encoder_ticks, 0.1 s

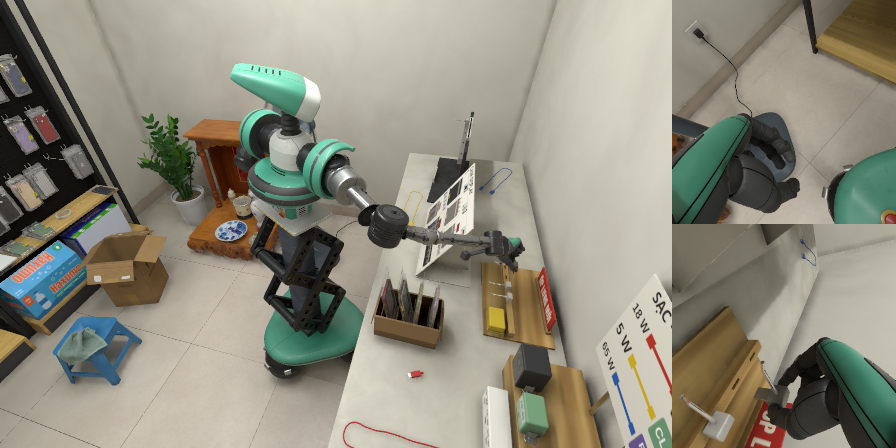R joints 101 110 -115 76 131 -31 -104, 341 -742 962, 31 -53 -79, 86 51 -1, 11, tips 15 28 124, 15 64 126, 6 44 65, -10 41 59, -21 41 53. L joints 3 52 -65 82 -4 -23 95, 225 275 557, -24 -23 -94, -94 -18 28, 17, tips 15 -31 124, 24 -62 125, 6 -62 125, -10 -40 66, -21 -39 60. Torso joints 323. Base. Camera -621 -959 1828, 50 59 -63, 73 -68 -5
3198,3298,743,2911,3533,1690,867,11,15,28,124,15,64,126,6,44,65,-10,41,59,-21,41,53,2079,2640,1304,2981,2003,1790,3127,17,15,-31,124,24,-62,125,6,-62,125,-10,-40,66,-21,-39,60,323,0,0,2048

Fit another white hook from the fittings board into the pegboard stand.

3179,3279,844,2858,3488,1603,908,0,15,31,123,16,61,125,6,44,69,-10,42,61,-21,40,55,2078,2640,1305,2981,2003,1790,3127,17,15,-31,124,24,-62,125,6,-62,125,-10,-41,66,-21,-39,60,323,0,0,2048
